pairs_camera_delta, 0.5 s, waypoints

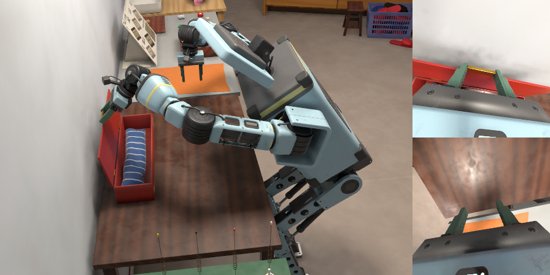R -62 -263 2059, 5 81 58, -100 9 -4, 66. L -377 -83 1713, -66 65 37, -10 -57 81, 60. Base. Camera 1154, -5 -81 -59

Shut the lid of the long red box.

R: position x=+0 y=+0 z=+0 rotation rx=+0.0 ry=-0.1 rz=-0.1 | L: position x=+73 y=-2 z=+8 rotation rx=+0.5 ry=+0.6 rz=+0.2 grip=-3 | base forward=+0 left=+0 turn_left=+0.0
